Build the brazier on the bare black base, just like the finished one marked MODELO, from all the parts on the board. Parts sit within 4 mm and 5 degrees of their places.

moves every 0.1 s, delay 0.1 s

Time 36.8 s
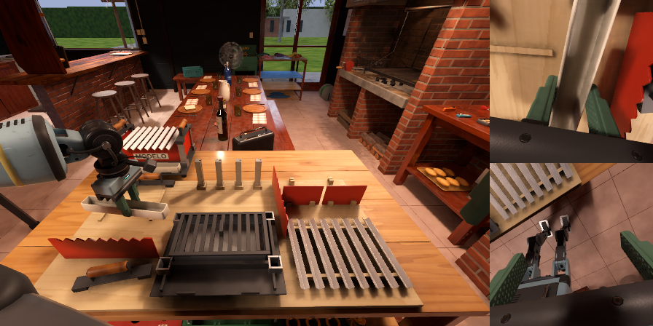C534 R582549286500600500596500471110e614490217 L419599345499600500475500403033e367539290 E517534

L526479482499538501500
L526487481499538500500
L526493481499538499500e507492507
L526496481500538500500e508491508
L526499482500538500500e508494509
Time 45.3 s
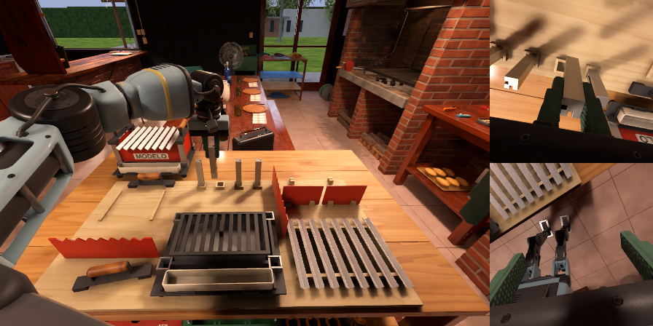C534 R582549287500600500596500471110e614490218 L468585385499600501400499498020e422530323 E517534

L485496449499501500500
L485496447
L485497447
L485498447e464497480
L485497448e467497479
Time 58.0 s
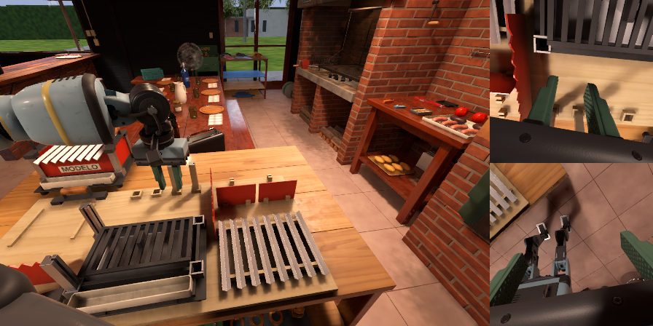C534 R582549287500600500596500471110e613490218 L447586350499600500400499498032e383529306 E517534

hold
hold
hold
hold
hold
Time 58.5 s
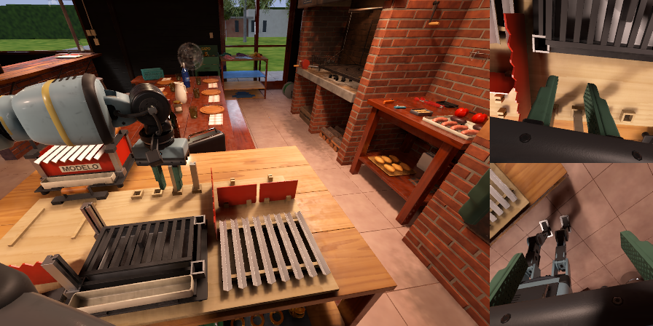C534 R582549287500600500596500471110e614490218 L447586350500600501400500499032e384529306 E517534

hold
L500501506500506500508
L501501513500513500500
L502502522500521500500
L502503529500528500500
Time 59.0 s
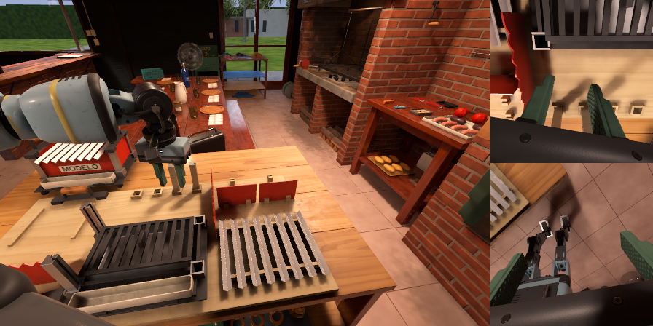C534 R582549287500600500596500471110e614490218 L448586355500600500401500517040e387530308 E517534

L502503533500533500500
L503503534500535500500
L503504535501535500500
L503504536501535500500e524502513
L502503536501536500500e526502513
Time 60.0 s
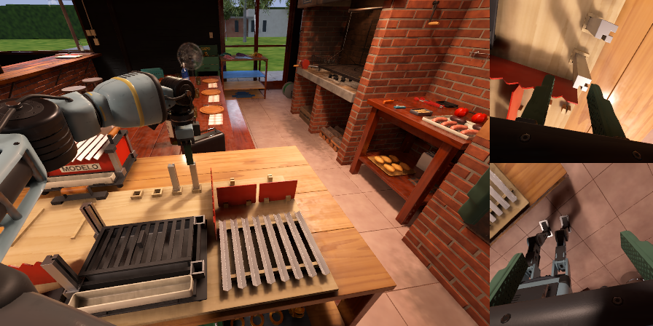C534 R582549287500600500596500471110e614490218 L450590389499600499479501598040e413535322 E517534

L500500507501507500500
hold
L500500500
hold
L500501500
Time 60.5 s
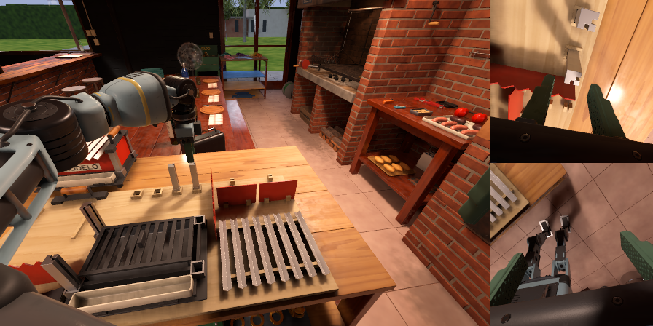C534 R582549287500600500596500471110e614490218 L450590391499600500485500599040e415535322 E517534

L499508501
L498517501
L499525501
L500529501
L500527500
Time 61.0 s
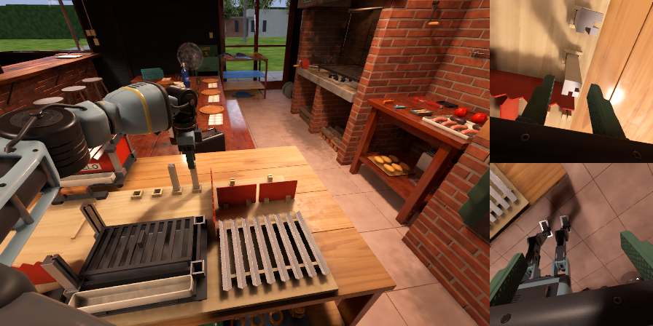C534 R582549287500600500596500471110e614490218 L450598391499600500485500599040e415538323 E517534

L500521500500499500460
L500511500
hold
hold
hold
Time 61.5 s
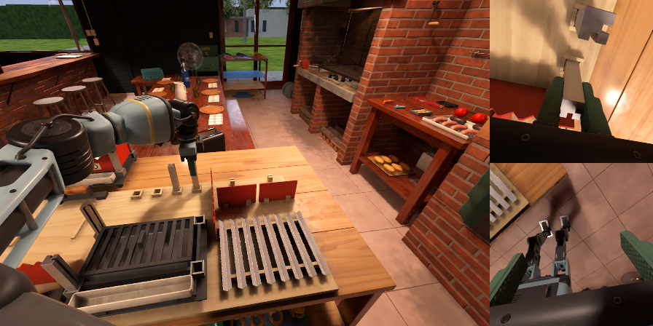C534 R582549287500600500596500471110e614490218 L450606391499600500484500599020e415543323 E517534

hold
L500498500
L500489500
L501476499
L502462494500497499500
L503456486500493500500
L506462472500485500500
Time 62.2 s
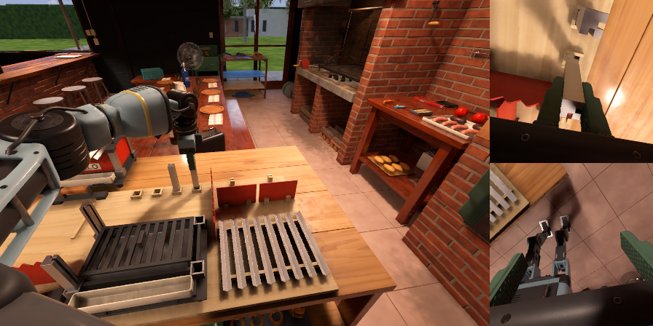C534 R582549287500600500596500471110e614490218 L450597390500600500482500598020e413539322 E517534

L509473458500477500500e470480486
L511484448500471500500e468484484
L512492442499467500500e470489484
L513497440499466500500e475492486
L513498440499466500500e480493487
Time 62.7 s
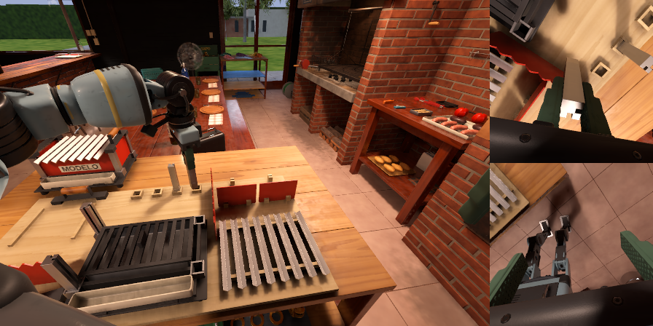C534 R582549287500600500596500471110e614490218 L456583364500600501436499577020e396528313 E517534

L513496440499466500500e484493488
L513496440499466500500e488492490
L513499440499466500500e492492493
L514498441500466500500e496489494
L512497445500468500500
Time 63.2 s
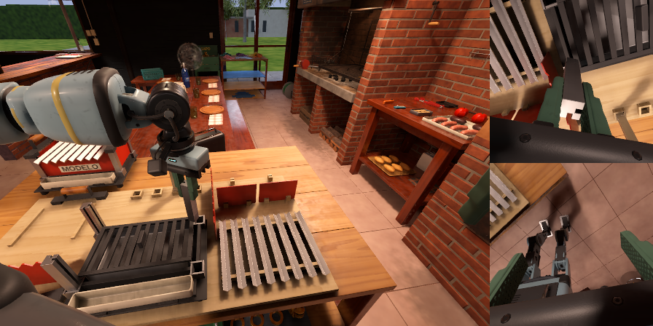C534 R582549287500600500596500471110e614490218 L463582335500600501405499530020e390525309 E517534

L511498451499472500500
L508506465499480500500
L505511481499489500500
L502509492499495499500
hold
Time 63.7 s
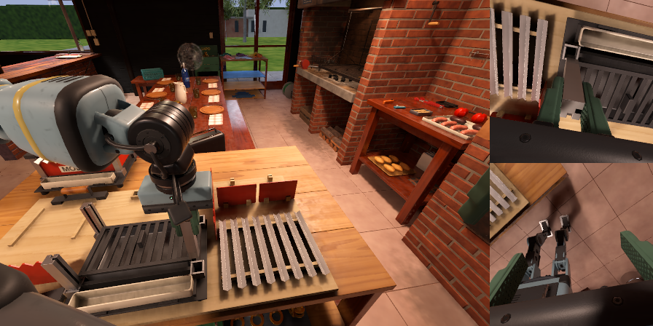C534 R582549287500600500596500471110e614490218 L468585313500600501401500486020e391522309 E517534

L500500499
hold
hold
hold
L500503500
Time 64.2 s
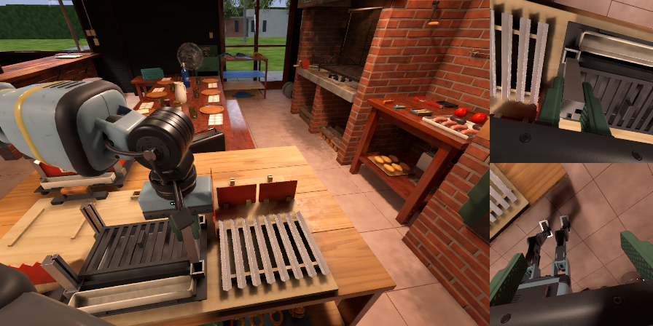C534 R582549287500600500596500471110e614490218 L468585313500600501401500485020e391522309 E517534

L500507500
L500513500
L500517500
L500520499
L500520500e503506504
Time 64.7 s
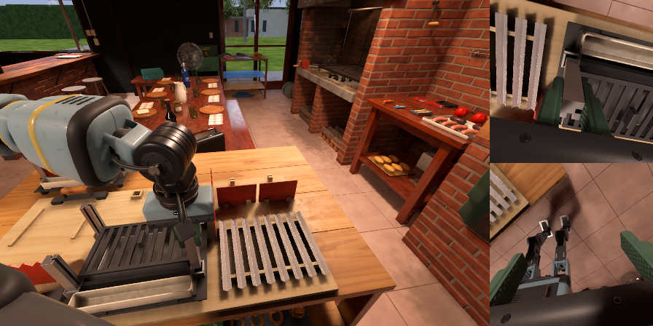C534 R582549287500600500596500471110e614490218 L468593313500600501401500485020e392526310 E517534

L500517500e503504503
L500513501
hold
L499502501
hold
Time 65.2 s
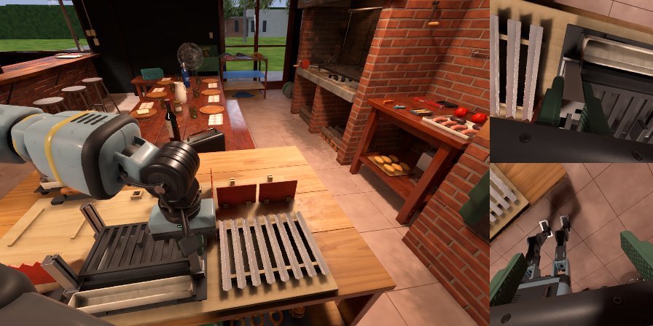C534 R582549287500600500596500471110e614490218 L468599313500600501401500485020e393527312 E517534

hold
L500501501501500501512
hold
hold
L499500499500500500500
L500495499
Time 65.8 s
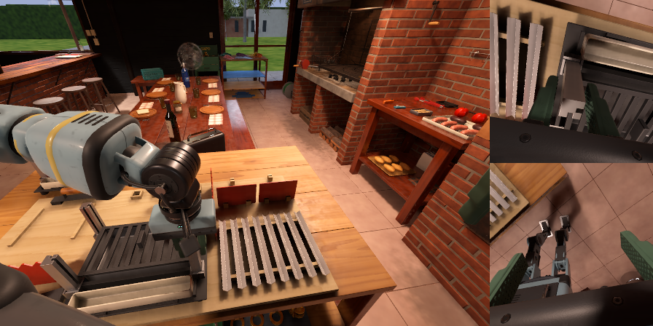C534 R582549287500600500596500471110e614490218 L468599313500600501401500485032e393527311 E517534

L500486500
L500477500
L500470500
L495473510500494500508
L488483527500484500500
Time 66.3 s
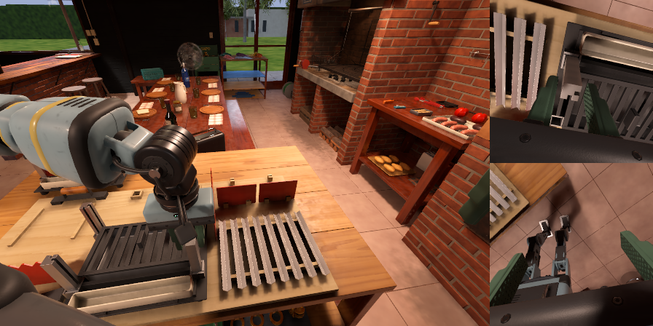C534 R582549287500600500596500471110e614490218 L468588313500600501401500484032e391523309 E517534

L482493540500476500500e488501492
L478500547500472500500e491503494
L477502550500470500500
L477503551500470500500
L478503551500470500500
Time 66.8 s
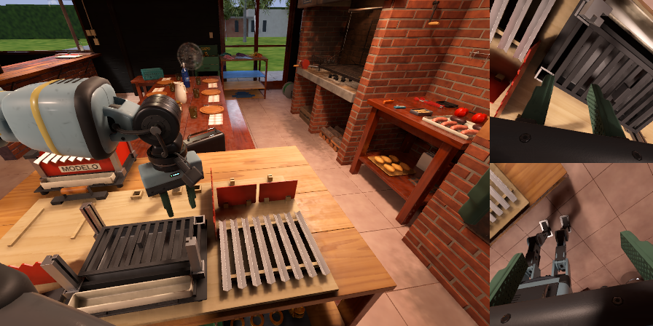C534 R582549287500600500596500471110e614490218 L457586336500600500420500440040e386526306 E517534

L477504550500470501500
L477504550501470501500
L478504551501470500500
L478504551501470500500e515500510
L477504550501470501500
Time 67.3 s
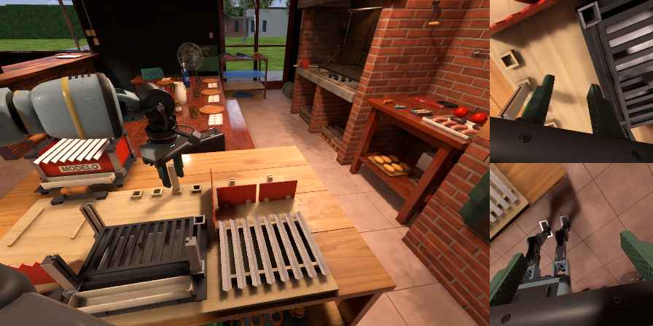C534 R582549287500600500596500471110e614490218 L444588364499600500466500406040e391528310 E517534

L479503547501472501500
L482504542500476501500
L486503534501481500500
L490502524501486500500
L494501514501492500500
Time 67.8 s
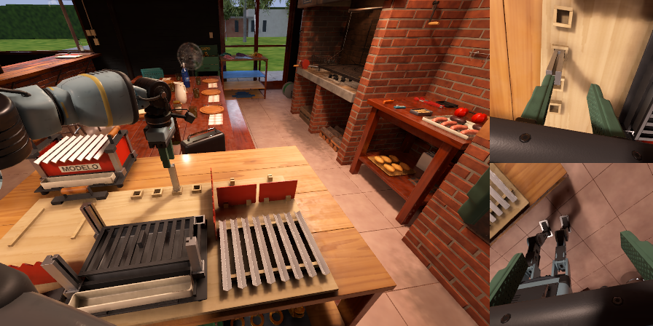C534 R582549287500600500596500471110e614490218 L433590386499600499511500401040e401530317 E517534

L498500506501497501500
hold
L501500500500500500500
hold
hold
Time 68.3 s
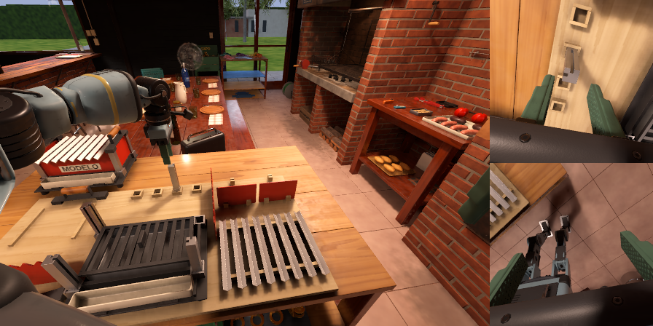C534 R582549287500600500596500471110e614490218 L432590388499600500516500401040e403531318 E517534

L502508501
L503517502500501500500
L502526502
L501529501
L500527500
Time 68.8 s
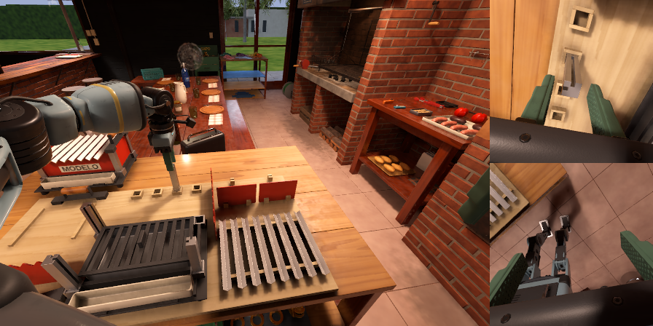C534 R582549287500600500596500471110e614490218 L433600389498600500515500401040e404535319 E517534

L500521500500500500460
L500512500
hold
hold
hold
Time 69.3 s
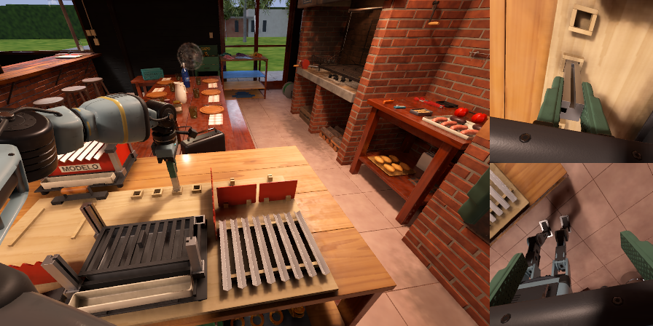C534 R582549287500600500596500471110e614490218 L433606389498600500515500401020e404538319 E517534

hold
L500498500
L500489500
L501479499500502500500
L504474495501511500500
L508475489500522500500
L511482485500531500500e492488494
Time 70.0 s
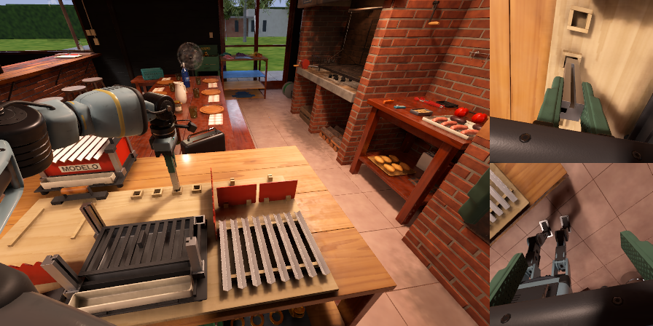C534 R582549287500600500596500471110e614490218 L434599388498600500508500400020e403535318 E517534

L512490483500536499500e490491494
L512493482499538499500
L513493482499539500500
L513492482500539500500
L513493482500538500500
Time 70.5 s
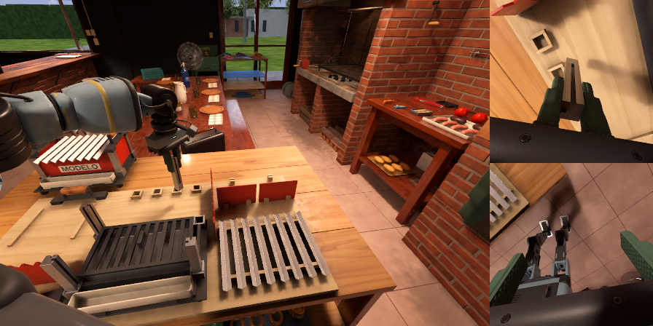C534 R582549287500600500596500471110e614490218 L441592378499600500438499422020e397530315 E517534

L513493482500538499500
L513493482500538499500
L512493482500538500500e496495497
L512493482500538500500e497495497
L513493482500538500500e497497497
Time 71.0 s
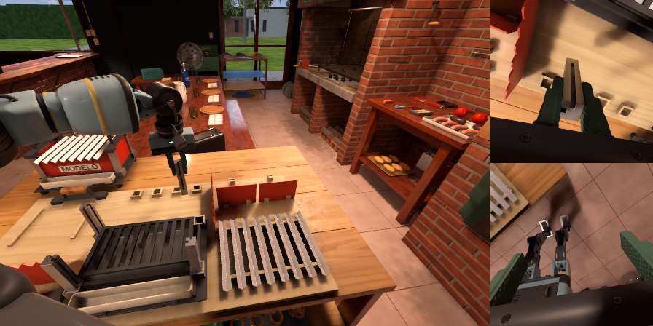C534 R582549287500600500596500471110e614490218 L447589369499600501403500476020e395529313 E517534

L513492482500538500500e498498498
L512494482500538500500e498499499
L512493482500539499500e498499499
L513492482500539500500e499498499
L513492482500538500500e501497499
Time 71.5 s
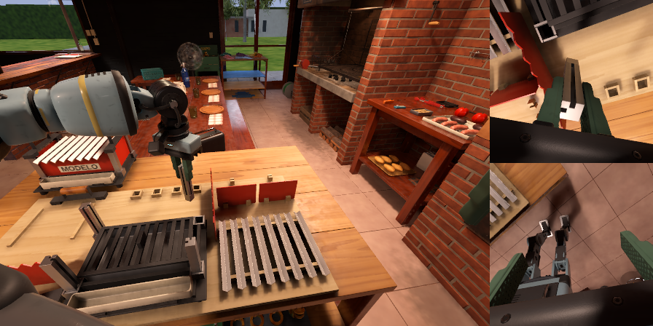C534 R582549287500600500596500471110e614490217 L455585358500600501416500554020e393528311 E517534

L513494482500538500500e501498500
L512493482500538500500e501498500
L511497484500534500500e501500501
L510496487500529499500e501499500
L506504490500521500500
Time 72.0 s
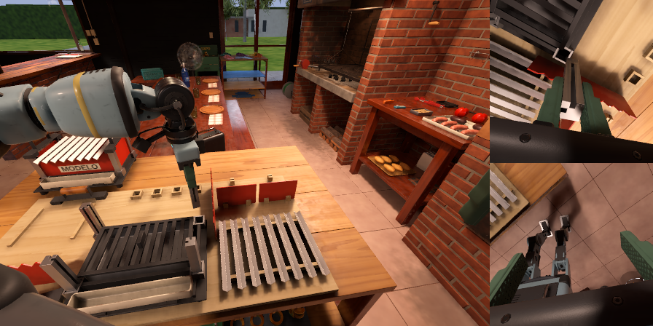C534 R582549287500600500596500471110e614490218 L461583350500600501464499593020e393527312 E517534

L504508494500512500500
L502507497500505500500
hold
L500498500500500500500
hold
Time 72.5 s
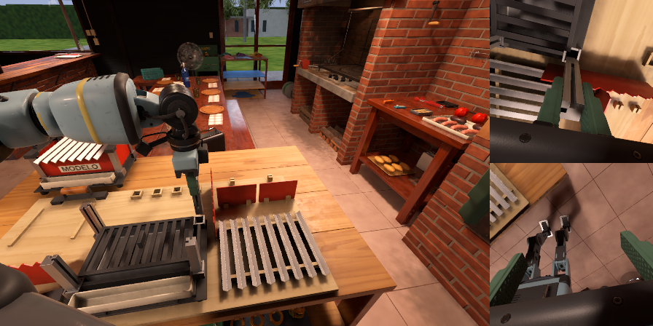C534 R582549287500600500596500471110e614490218 L463586347500600501485499599020e394529312 E517534

L500499500
L498502499
L496506499
L496512499
L498517499
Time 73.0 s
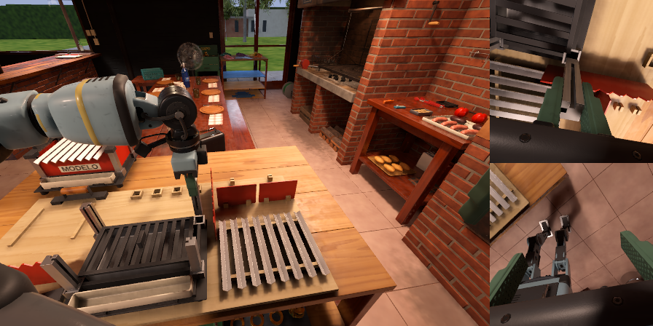C534 R582549287500600500596500471110e614490218 L462587347500600501485499599020e393530312 E517534

L499520499
L500520500
L500517500
L500512499
L500506499
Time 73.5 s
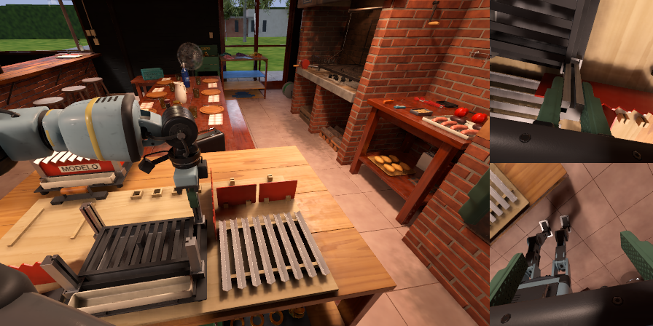C534 R582549287500600500596500471110e614490218 L462597347500600501485499599020e392534313 E517534

L500501500
hold
hold
L500500500500500500512
hold
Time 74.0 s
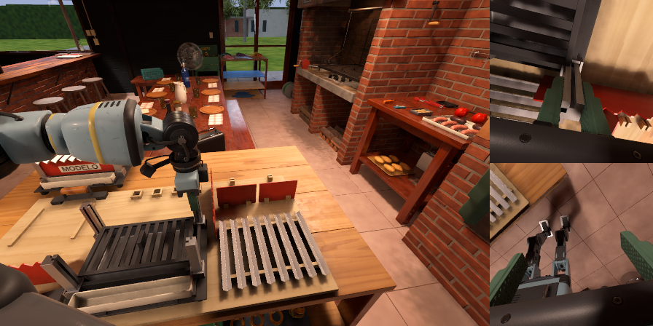C534 R582549287500600500596500471110e614490218 L462599347500600501485499599029e393535313 E517534

hold
hold
L500498500
L500489500
L500478500
L501469500500499500500e501485497
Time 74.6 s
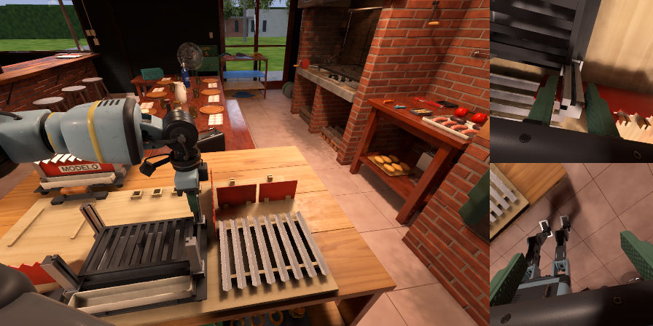C534 R582549287500600500596500471110e614490218 L462596347500600501485499599032e392533313 E517534

L503467501500495500490e504483498
L511474505500481500500e511485503
L518486508499468500500e519489508
L522497510499462501500
L523502510500460500500
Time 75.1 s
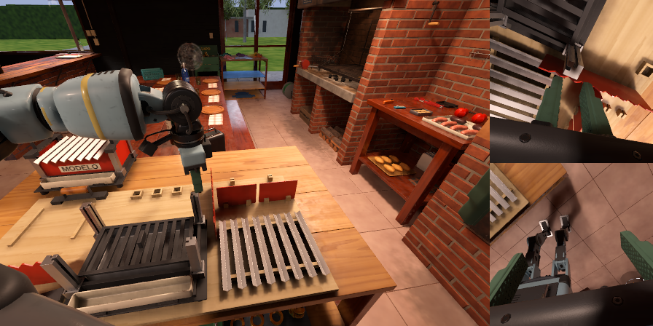C534 R582549287500600500596500471110e614490218 L466583348501600501459500591022e397527314 E517534

L523508510500460500500
L523508510500460500500
L523507510500460500500
L523507510500459500500e526496507
L523508510500459500500e527496506
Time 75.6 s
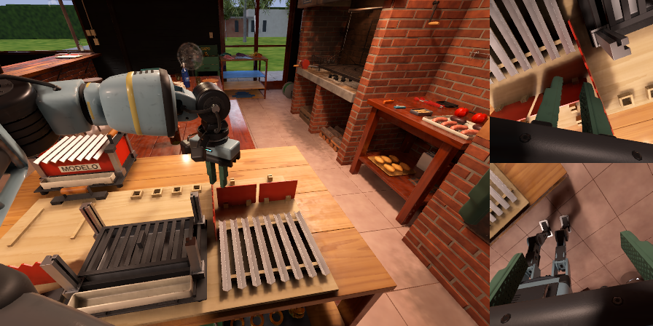C534 R582549287500600500596500471110e614490218 L480587355500600500405500530022e413525320 E517534

L523507510500460500500
L523508510500460500500
L523508510500460500500
L523507510500460500500
L523508511500460501500
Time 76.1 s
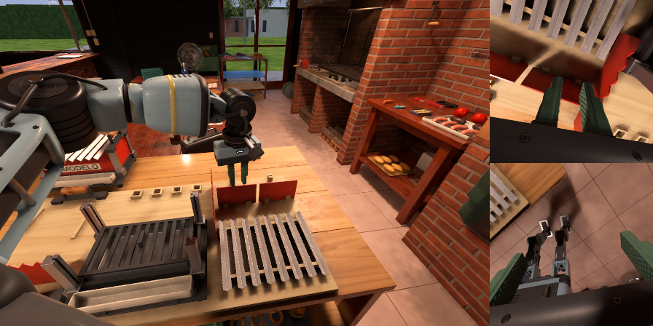C534 R582549287500600500596500471110e614490218 L492591360500600500407500463022e425526322 E517534

L523508511500460501500
L523507510501460500500
L523508510501460500500
L522508510500460500500
L520507509500463500500
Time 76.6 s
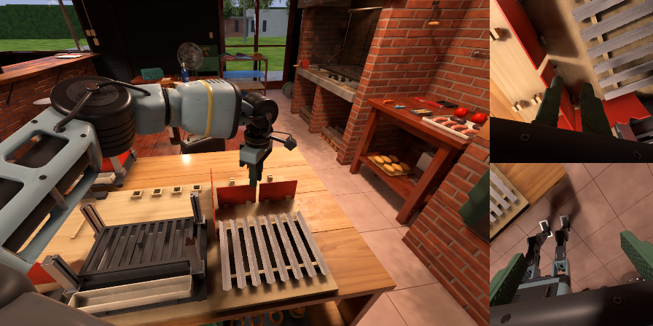C534 R582549287500600500596500471110e614490218 L504595366499600500459500409022e442528323 E517534

L518506508501468501500
L514505506501475501500
L510503505501483500500
L505502503500492499500
hold
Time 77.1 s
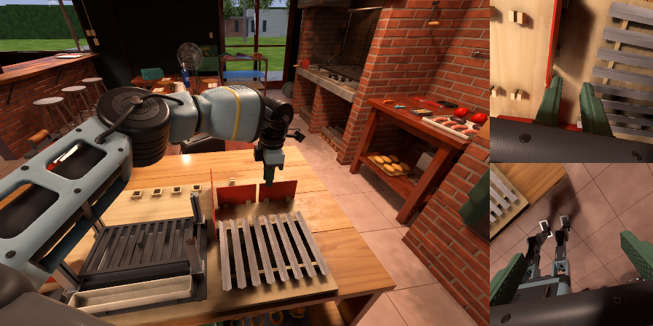C534 R582549287500600500596500471110e614490218 L513598370499600500514500401022e454532322 E517534

L500500500500500500500
hold
L501500501
L503506509
L505514517501500500500
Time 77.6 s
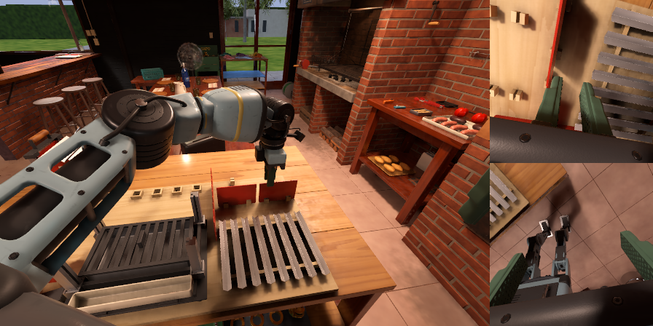C534 R582549287500600500596500471110e614490218 L514599371499600500514500401022e457534322 E517534

L505521519
L505525516
L503525509
L501521503501500500478
L500512501
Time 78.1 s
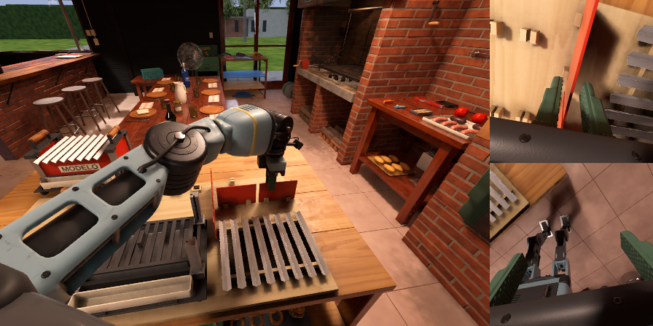C534 R582549287500600500596500471110e614490218 L516611378499600501514501401015e466546320 E517534

hold
hold
L500499500
L500490500
L500477500
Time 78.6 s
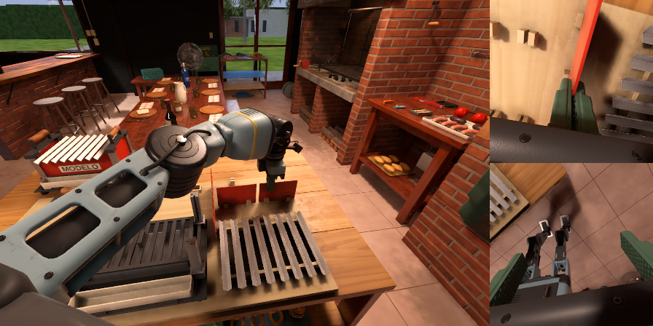C534 R582549287500600500596500471110e614490218 L516612377499600501515501401003e466546320 E517534

L500462500
L500452499500501500500
L498447497500502500500
L496446495500504500500
L491446492500508500500
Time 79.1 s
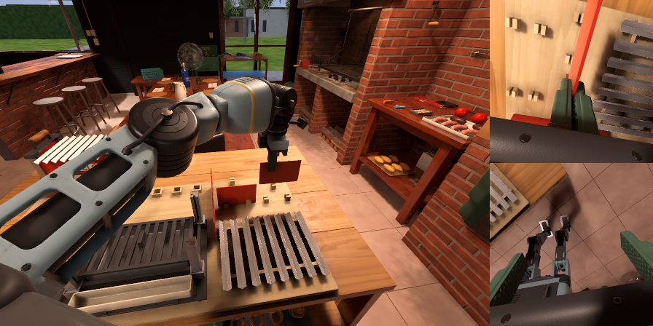C534 R582549287500600500596500471110e614490218 L515589377498600501512501401003e464535319 E517534

L486447489499512500500e479464497
L479450484499518500500e468463497
L473454479500523500500e458465497
L467459474500529499500
L462468469499533500500
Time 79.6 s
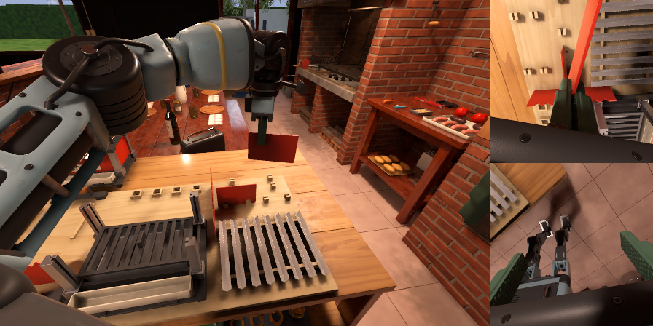C534 R582549287500600500596500471110e614490218 L503560367499600502473502404003e443512317 E517534

L457478466499537500500
L454484465499539500500
L453491464499540500500
L454498464499540500500
L455509465499539500500
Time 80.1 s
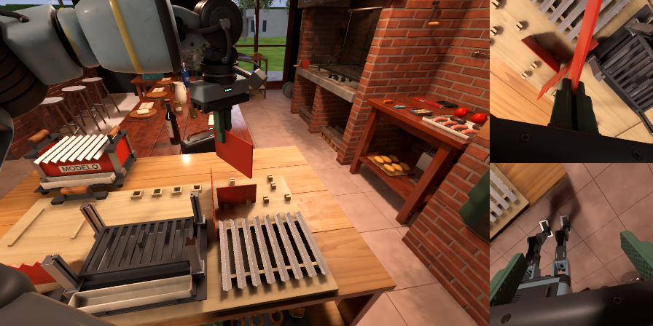C534 R582549287500600500596500471110e614490218 L478553348500600502416501446003e411509312 E517534

L459520469499536500500e450517487
L470533478499526501500e463519491
L483539487499515501500e476519496
L493534494499507500500
L498523498
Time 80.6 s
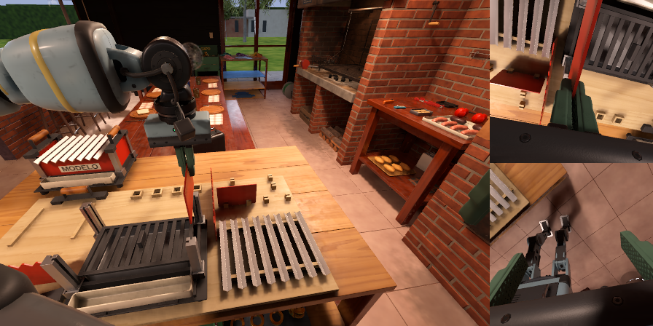C534 R582549287500600500596500471110e614490218 L465567337499600502401500484003e394517308 E517534

L500512499
L500503500
hold
hold
L500503499
L499507499
